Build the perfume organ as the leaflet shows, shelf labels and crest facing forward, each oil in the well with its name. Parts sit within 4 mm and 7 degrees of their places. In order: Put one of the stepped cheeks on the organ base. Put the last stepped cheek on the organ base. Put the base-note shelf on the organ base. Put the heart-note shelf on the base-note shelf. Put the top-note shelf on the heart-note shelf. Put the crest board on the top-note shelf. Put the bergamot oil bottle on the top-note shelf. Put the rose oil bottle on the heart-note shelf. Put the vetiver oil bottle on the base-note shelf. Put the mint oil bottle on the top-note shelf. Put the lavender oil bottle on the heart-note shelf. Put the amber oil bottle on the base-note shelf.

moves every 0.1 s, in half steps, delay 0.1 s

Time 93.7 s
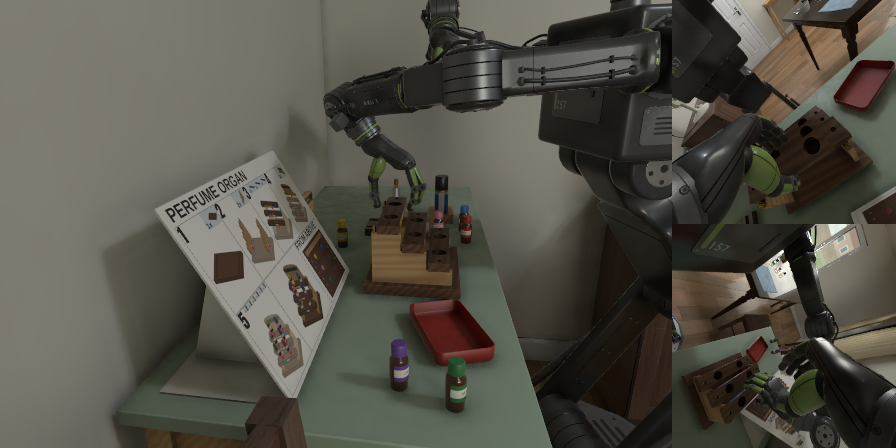C519 R552513489464591481525490404032t515525624i521571625m504572625r487569622l473572609e580499586 L526562465498600500404498528053t515487625i521419626m504420625r488419622l473417609e551504419

R447538530494536495500t500499500i500499500m500501500 L519480479505470507500
R447536530493536496500t500504500i500498500m500499500 L522486479505466507500
R446538532493538496500t499497501i500502501m500501501 L522490479506464508500
R448538533494536495500t500503500i500498500m500499500 L522490479507464507500
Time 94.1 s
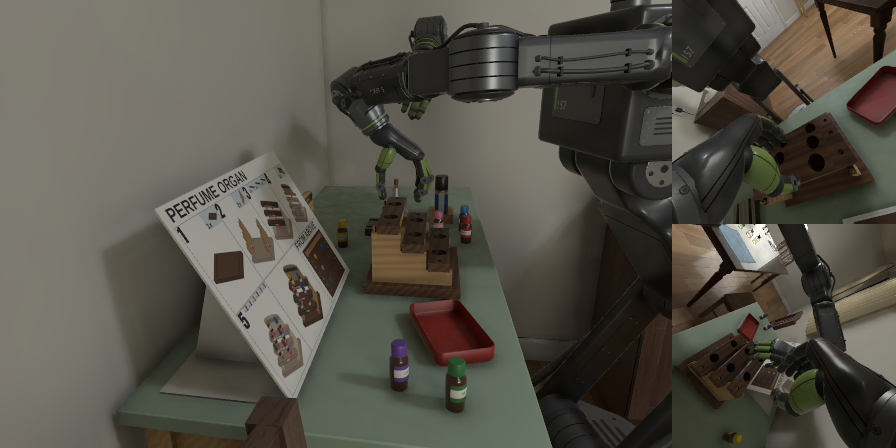C519 R540522496463592486497484401027t515527624i521567625m504570625r487569622l473571609e588502590 L529557461492600502401492506052t515487625i521419626m504420625r488419622l473417609e550500405

R448536533494536495500t500498500i500501500m500499500 L522490479507464507500
R448536533494536495500m500498500 L522490479509464508500e514490434
R448536533494536495500 L522488479510464507500
R447536530494536495500 L522488479510464507500
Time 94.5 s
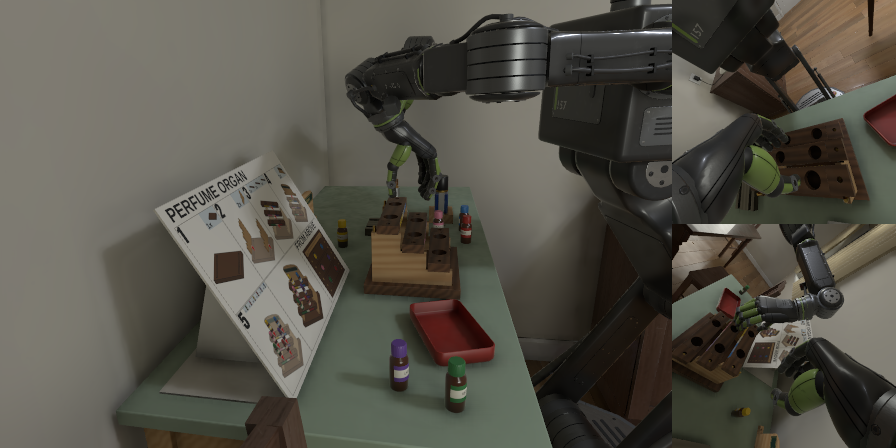C519 R527531504465593491469480407027t515526624i521567625m504569625r487569622l473571609e592504592 L533555457485599504403486478052t515487625i521419626m504420625r488419622l473417609e553498389

R447536530493536493500 L520490478510464507500
R447536530493536493500 L520490478512466505500
R446534532493536493500 L522490479512466505500
R449534532494536492500e484508491 L522490479513466507500
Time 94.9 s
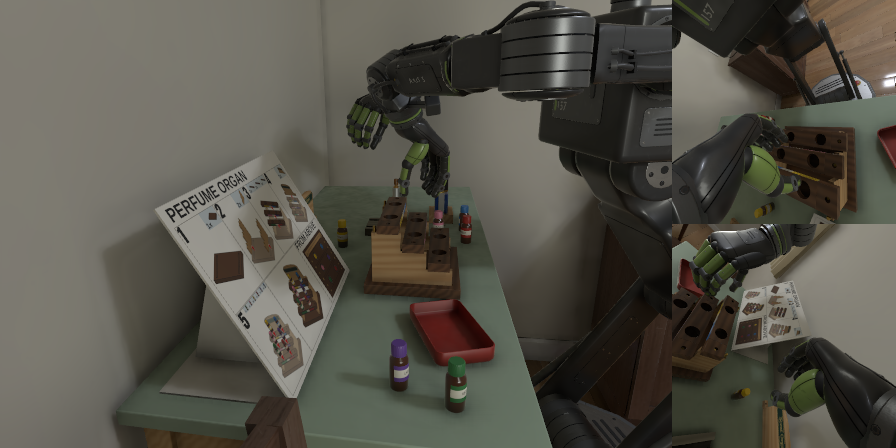C519 R515539512468595495444477420028t515525624i521568625m504568625r487569622l473571609e592507592 L537553453479597507414485452052t515487625i521419626m504420625r488419622l473417609e558498375

R450534530494536492500e483510489 L522490479513466507500
R447534530494536492500e477510487 L522490479513466507500
R447534530494534489500e474516484 L519492479514466505500
R447532530494534489500e471518481 L520492478514466505500
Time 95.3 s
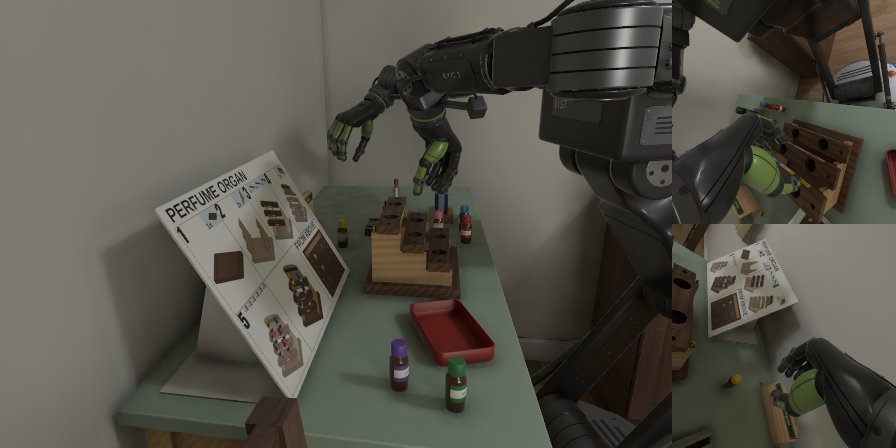C519 R503547519474597497423478440028t515525624i521568625m504568625r487569622l473571609e588509590 L541551449472595510430486430052t515487625i521419626m504420625r488419622l473417609e566498362

R450532530497534489500 L522490479514466505500
R450532530497534489500 L522492479516466504500
R450532530497536489500 L522492479517468505500e553500454
R447534530498536487500 L520492481517468505500e553500457
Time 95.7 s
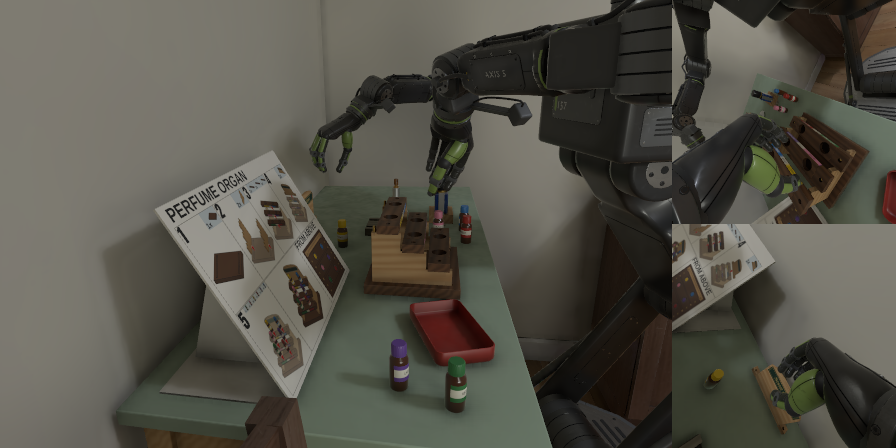C519 R492555527483599498409483463028t515525624i521568625m504568625r487569622l473571609e581513585 L545550445465593512451494413052t515487625i521419626m504420625r488419622l473417609e577499350

R447534530498536487500 L520492481516470504500e550500467
R450534530500534489500 L516496485511478502500
R450534530501534487500
R456532527501530490500
